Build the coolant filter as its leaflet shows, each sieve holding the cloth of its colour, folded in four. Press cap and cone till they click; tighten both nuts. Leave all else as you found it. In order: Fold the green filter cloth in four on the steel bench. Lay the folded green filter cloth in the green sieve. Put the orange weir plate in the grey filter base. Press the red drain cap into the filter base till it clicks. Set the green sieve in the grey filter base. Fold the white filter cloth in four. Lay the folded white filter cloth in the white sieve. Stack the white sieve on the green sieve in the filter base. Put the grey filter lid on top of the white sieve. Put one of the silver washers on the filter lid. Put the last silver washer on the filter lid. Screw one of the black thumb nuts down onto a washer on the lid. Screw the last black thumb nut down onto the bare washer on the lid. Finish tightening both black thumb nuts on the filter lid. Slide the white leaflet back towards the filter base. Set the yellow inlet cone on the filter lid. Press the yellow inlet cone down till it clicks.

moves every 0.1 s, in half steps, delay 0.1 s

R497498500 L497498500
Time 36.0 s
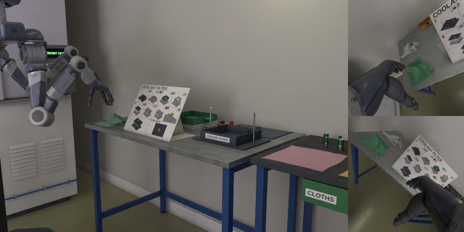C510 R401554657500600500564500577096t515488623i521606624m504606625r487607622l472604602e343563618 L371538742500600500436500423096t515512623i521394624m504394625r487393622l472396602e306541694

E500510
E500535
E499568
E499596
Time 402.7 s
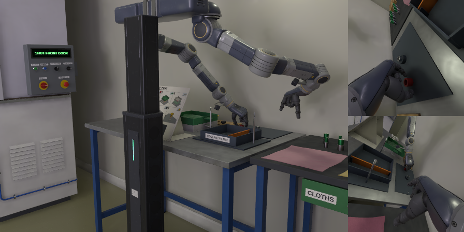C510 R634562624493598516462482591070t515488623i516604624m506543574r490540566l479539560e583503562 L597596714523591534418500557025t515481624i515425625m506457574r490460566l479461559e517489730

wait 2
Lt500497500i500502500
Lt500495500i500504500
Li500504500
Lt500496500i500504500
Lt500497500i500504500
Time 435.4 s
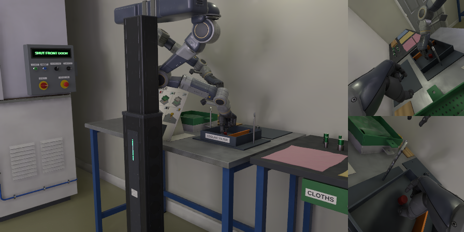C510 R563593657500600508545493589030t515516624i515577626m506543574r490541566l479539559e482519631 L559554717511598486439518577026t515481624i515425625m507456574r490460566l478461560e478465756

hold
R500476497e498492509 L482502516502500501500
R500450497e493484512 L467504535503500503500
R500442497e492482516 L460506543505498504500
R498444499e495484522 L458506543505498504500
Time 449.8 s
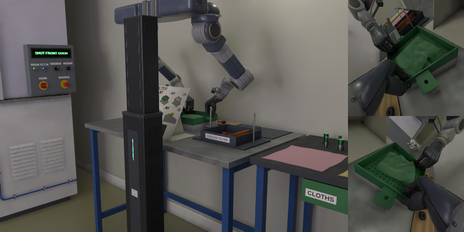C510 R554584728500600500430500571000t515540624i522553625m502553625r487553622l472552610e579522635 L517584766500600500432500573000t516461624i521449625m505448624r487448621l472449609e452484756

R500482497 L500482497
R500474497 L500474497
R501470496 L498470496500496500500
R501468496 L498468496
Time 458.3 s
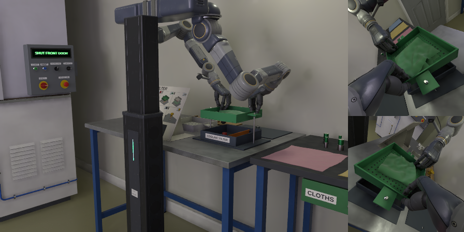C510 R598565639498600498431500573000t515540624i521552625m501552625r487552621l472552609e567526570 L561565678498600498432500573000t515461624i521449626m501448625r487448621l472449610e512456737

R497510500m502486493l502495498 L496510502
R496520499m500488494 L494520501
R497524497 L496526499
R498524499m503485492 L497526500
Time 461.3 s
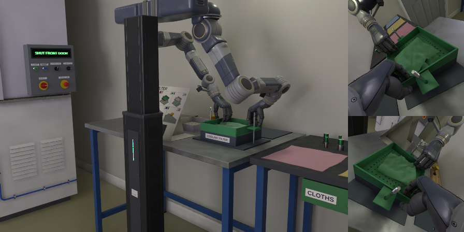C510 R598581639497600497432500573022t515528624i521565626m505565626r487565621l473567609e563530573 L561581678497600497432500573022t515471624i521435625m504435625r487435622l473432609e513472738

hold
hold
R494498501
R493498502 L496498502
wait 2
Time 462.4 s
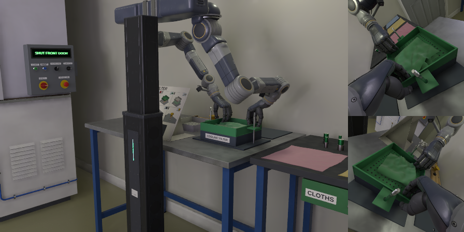C510 R597581639497600497432500573021t515529624i521565626m504565626r487565621l473568609e563530573 L561581678497600497432500573021t515471624i521435625m504435625r487435622l473432609e513471738

R497466500 L496468499
R500458503 L499458502
R507442508 L507442508
R510430510 L511430512
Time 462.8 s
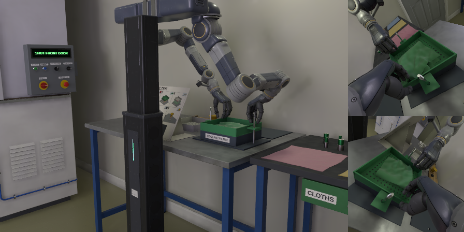C510 R597573639497600497432500573021t515529624i521565626m504565626r487565621l473568609e565528572 L561573678497600498432500573021t515471624i521435625m504435625r487435622l473432609e512464738

R510428513 L511428512e478446508
R511428514e543472501 L510428513
R510426513e543468501 L511428514
R507444511 L508444509
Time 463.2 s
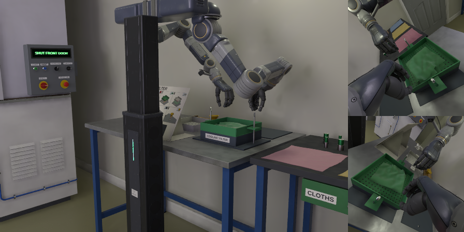C510 R600558642497600497432500573021t515529624i521565626m504565626r487565621l473568609e573523572 L564558681497600498432500573021t515471624i521435625m504435625r487435622l473432609e508452739

R502474504 L502474504
hold
R497500500
hold
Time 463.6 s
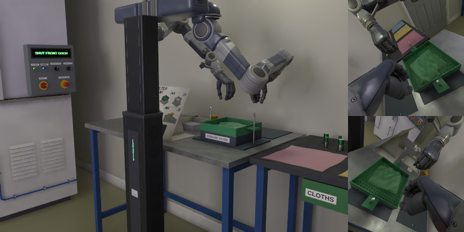C510 R602550643497600497432500573021t515529624i521565626m504565626r487565621l473568609e577520572 L565550683497600497432500573021t515471624i521435625m504435625r487435622l473432609e506447739

hold
hold
L497498500498498496500
L501494498495494493500
L507490498489490488500
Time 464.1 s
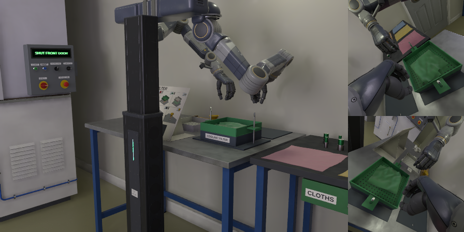C510 R602551643497600497432500573021t515529624i521565626m504565626r487565621l473568609e577520573 L566550682500600496431503572021t515471624i521435625m504435625r487435622l473432609e505447740

L512484502483482483500e469530532
L517474511480474476500e457536537
L524468525481466472500
L524462543484458472500
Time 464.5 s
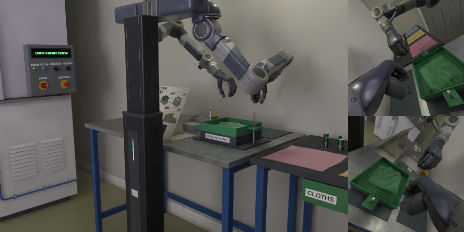C510 R602551644497600497432500573021t515529624i521565626m504565626r487565621l473568609e577520573 L571545684518597484421524556021t515471624i521435625m504435625r487435622l473432609e496455749

L521458566486448473500e419554543
L511460588490442477500e402568541
Re503500503 L493468610494438485500e394570532
L471474621499436494500e391568520
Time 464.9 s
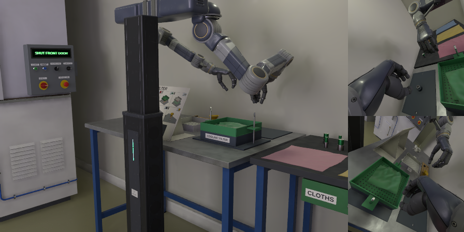C510 R602551643497600497432500573021t515529624i521565626m504565626r487565621l473568609e577520573 L575537700538592488411540522021t515471624i521435625m504435625r487435622l473432609e481464756

L449484621502436504500e391570507
L429494610500442513500e396564495
L414500593499450520500e400558486
L405506572498458524500e410556478
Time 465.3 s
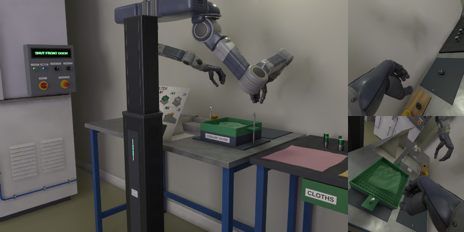C510 R602550644497600497432500573021t515529624i521565626m504565626r487565621l473568609e577520573 L563534727535594505409535479021t515471624i521435625m504435625r487435622l473432609e457478758

L404508551495468525500e423550471
L411506533493476525500e433542471
L422504519492484522500e451534471
L438504509493490518500e462524477
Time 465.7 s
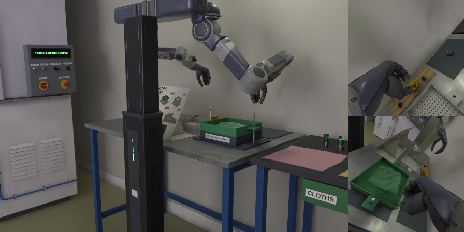C510 R602550644497600497432500573021t515529624i521565626m504565626r487565621l473568609e577520573 L542536737516598507411517457021t515471624i521435625m504435625r487435622l473432609e438489752

L458502504496494512500e478518482
L477502500497496507500e491510492
L491500498e500502500
Le504500501
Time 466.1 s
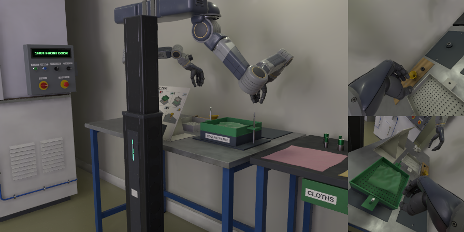C510 R602550644497600497432500573021t515529624i521565626m504565626r487565621l473568609e577520573 L534537738508600504412509453021t515471624i521435625m504435625r487435622l473432609e431494747

hold
hold
R502482504507512501500
R510464510513522503500
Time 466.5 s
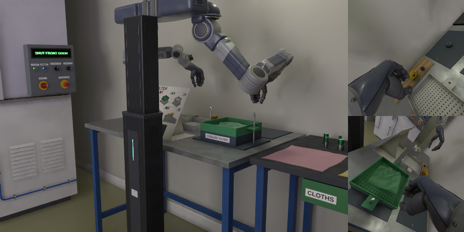C510 R602550644497600498433500574021t515529624i521565626m504565626r487565621l473568609e577520573 L534537738508600504412508453021t515471624i521435625m504435625r487435622l473432609e431494747

R513460513515526504500
R511460512515526507500
R510460513515526507500
R511460514515526504500
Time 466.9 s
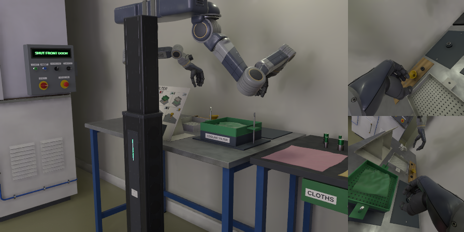C510 R605541647494599510449488585021t515529624i521565626m504565626r487565621l473568609e575522572 L534537738508600504412509453021t515471624i521435625m504435625r487435622l473432609e431494747

R510460513515528504500e491504495
R510460513515528504500
R511460512515526504500
R510462513516526505500
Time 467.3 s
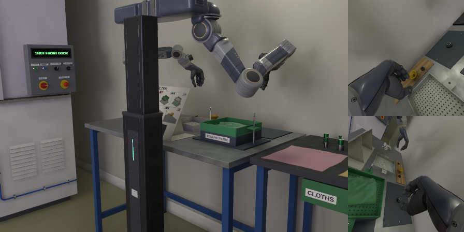C510 R607532651494597522468477592021t515529624i521565626m504565626r487565621l473568609e572523572 L534537738508600504412509453021t515471624i521435625m504435625r487435622l473432609e431494748

R510462513516526505500
R510462513515526504500
R507462513516528503500
R504464514517528498500
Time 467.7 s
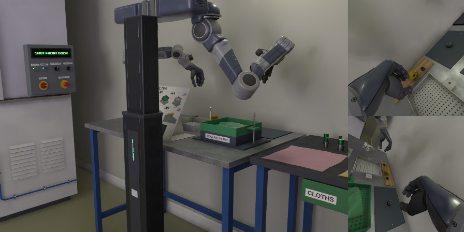C510 R610524655496594534488465593021t515529624i521565626m504565626r487565621l473568609e569526573 L534537738508600504412509453021t515471624i521435625m504435625r487435622l473432609e431494748

R504462514519530495500
R503462515519530495500
R503464515519530495500e470520512
R504464514519530495500
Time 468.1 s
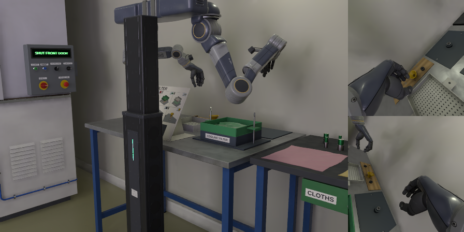C510 R612516659508588547507452588021t515529624i521565626m504565626r487565621l473568609e563531575 L534537738508600504412509453021t515471624i521435625m504435625r487435622l473432609e431494748

R503464515519530495500
R503464515519530495500
R503464515519528495500
R503464515518528497500
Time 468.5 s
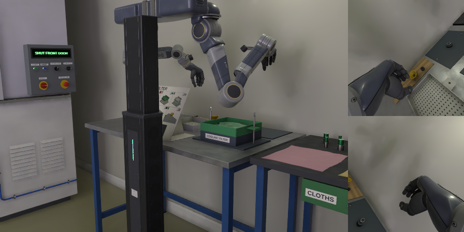C510 R614507663523580556525440576021t515529624i521565626m504565626r487565621l473568609e556536579 L534537738508600504412509453021t515471624i521435625m504435625r487435622l473432609e431494748

R503464518518530497500
R503466515519528495500
R501478508513518497500
R499492502504506498500
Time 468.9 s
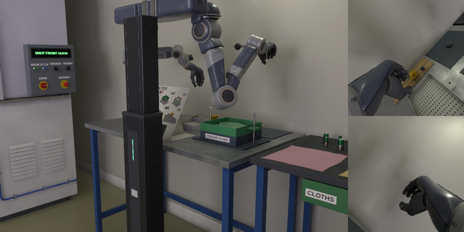C510 R615500667537571560537430561021t515529624i521565626m504565626r487565621l473568609e550540586 L534537738508600504412509453021t515471624i521435625m504435625r487435622l473432609e431494748

hold
hold
hold
hold
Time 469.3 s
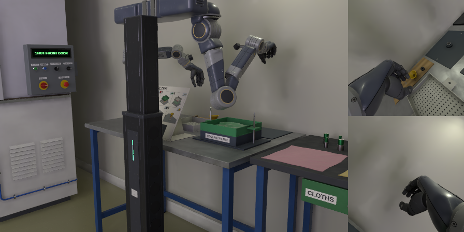C510 R616499667538571560537429560021t515529624i521565626m504565626r487565621l473568609e549540588 L534537738508600504412509453021t515471624i521435625m504435625r487435622l473432609e431494748

R498500496
hold
hold
hold
B500502500
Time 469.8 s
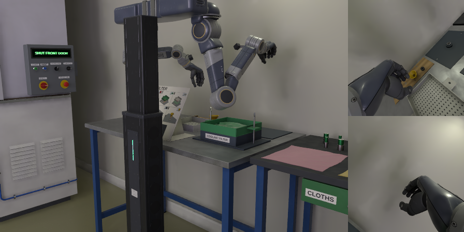C510 R615500667538571560537429560021t515529624i521565626m504565626r487565621l473568609e549540588 L534537738508600504412509453021t515471624i521435625m504435625r487435622l473432609e431494748

B499507500
B498514500
B497522500
B496530500
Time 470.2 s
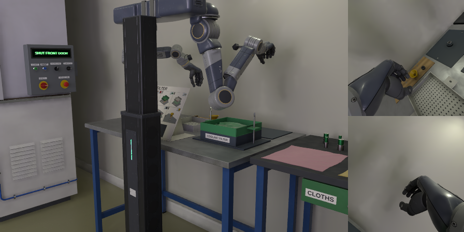C510 R613500668537571560538429560021t515529624i521565626m504565626r487565621l473568609e547540589 L532537740507600504412508453021t515471624i521435625m504435625r487435622l473432609e429494750

B496536500
B495542500
B494548500
B493553500
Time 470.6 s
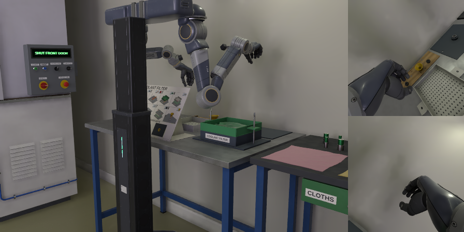C510 R599500680537571560537429560021t515529624i521565626m504565626r487565621l473568609e535540600 L518537752508600504412509453021t515471624i521435625m504435625r487435622l473432609e417494759

B493556500
B492560500
B492563500
B492564500
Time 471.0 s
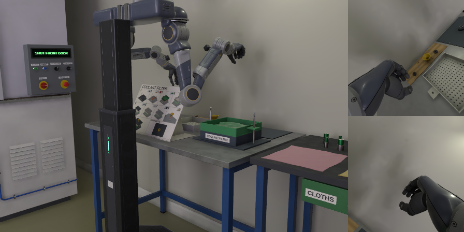C510 R580500696537571560537429560021t515529624i521565626m504565626r487565621l473568609e516540615 L498537768508600504412509453021t515471624i521435625m504435625r487435622l473432609e398494775

B492565500
B492565499
B492564499
B492562500
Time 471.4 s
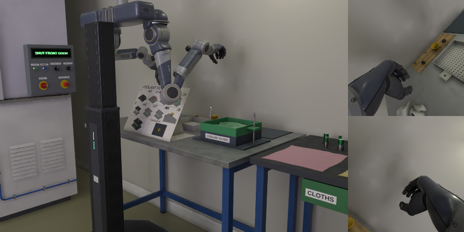C510 R557499715538571560537429560021t515529624i521565626m504565626r487565621l473568609e493540634 L476537787508600504412509453021t515471624i521435625m504435625r487435622l473432609e376494794

B493559500
B493555500
B493551500
B494546500
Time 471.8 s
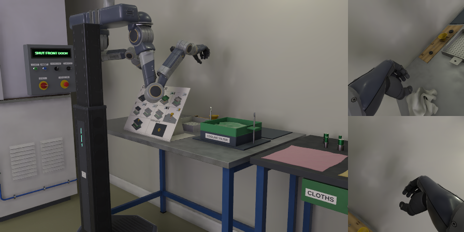C510 R537499732538571560537429560021t515529624i521565626m504565626r487565621l473568609e473540651 L456537804508600503412509453021t515471624i521435625m504435625r487435622l473432609e356494811

B495540500
B496533500
L502498494502500501500 B497527500
B498520500
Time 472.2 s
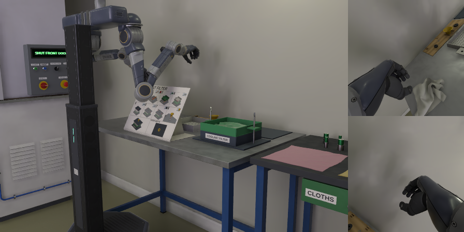C510 R524499743538571560537429560021t515529624i521565626m504565626r487565621l473568609e459540662 L443537814508600503412509453021t515471624i521435625m504435625r487435622l473432609e342494823

B498512500
hold
hold
hold
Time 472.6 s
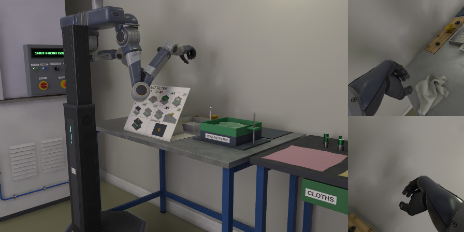C510 R521499746538571560537429560021t515529624i521565626m504565626r487565621l473568609e454540666 L439537817508600504412509453021t515471624i521435625m504435625r487435622l473432609e338494827

hold
hold
hold
L495508503500514500500t500509500i500492500m500491500r500491500l500492500
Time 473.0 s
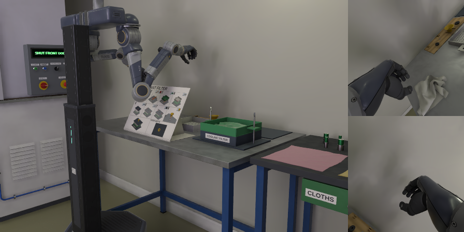C510 R521500745538571560538429560021t515529624i521565626m504565626r487565621l473568609e455540666 L440537816507600504412508453021t515471624i521435625m504435625r487435622l473432609e337494827

L496516505500530500500t500510500i500490500m500490500r500490500l500490500
L498518506500534500500
L497518507502534501500
L497518507500534503500
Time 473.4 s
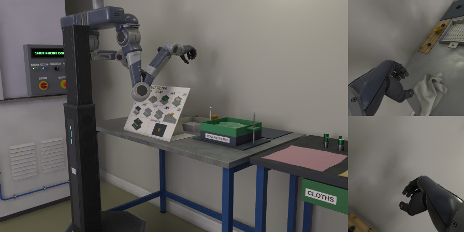C510 R521499745538571560537429560021t515529624i521565626m504565626r487565621l473568609e455540666 L439540818507600503404508472040t515481624i521426625m504426625r487425622l473423609e334490826

L497520507499534502500
L498518509500534500500e504460511
L495518509500534500500
L497518507500534500500
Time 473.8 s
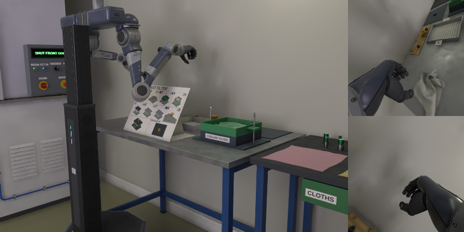C510 R521500745538571560537429560021t515529624i521565626m504565626r487565621l473568609e455541666 L439545820507600501400507498041t515481624i521425625m504425625r487425622l473422609e333482828

L497518507500534500500
L497518507500534500500
L497518507500536500500
L498520506500536500500
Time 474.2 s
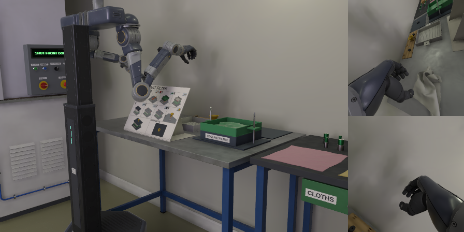C510 R521499745538571560537429560021t515529624i521565626m504565626r487565621l473568609e455541666 L438549822506600499403506524041t515481624i521425625m504425625r487425622l473422609e334483828

L498520506502534501500e522522505
L497518507502534501500
L497518507502534501500
L497516503500534500500
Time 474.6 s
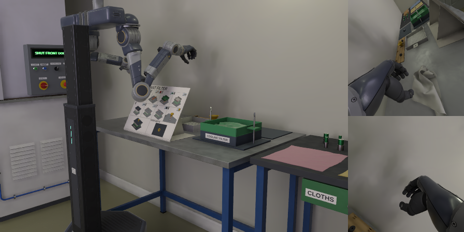C510 R521500745538571560537429560021t515529624i521565626m504565626r487565621l473568609e455540666 L438553824505600498413506548041t515481624i521425625m504425625r487425622l473422609e339489829

L497516500502534501500
L496514502502534501500
L497514500502532501500e535502511
L497516500502532501500e535500511
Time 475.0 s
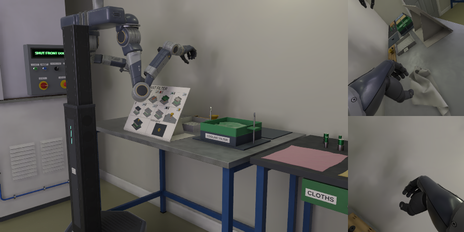C510 R521499745538571560537429560021t515529624i521565626m504565626r487565621l473568609e454540666 L437558825504600497430505571041t515481624i521425625m504425625r487425622l473422609e347493830

L496516502502532501500e536502509
L496514502503532500500
L497514500503532500500
L497516500502532501500
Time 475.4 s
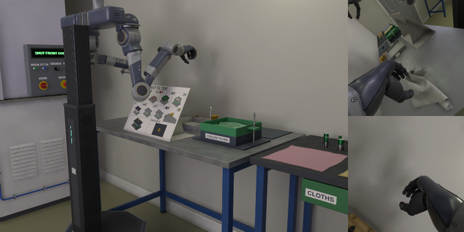C510 R521500745538571560537429560021t515529624i521565626m504565626r487565621l473568609e454540666 L437561826503600498447504585041t515481624i521425625m504425625r487425622l473422609e352493832

L497516500502532501500
L497516500502532501500
L497514500502534501500e542494506
L496514502502534501500
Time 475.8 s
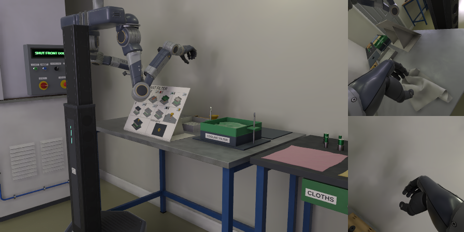C510 R521500745538571560537429560021t515529624i521565626m504565626r487565621l473568609e454540666 L437565826502600498473503596041t515481624i521425625m504425625r487425622l473422609e362494833

L496514502503532503500
L496516499503532500500
L496516499503532500500
L496514502502532501500
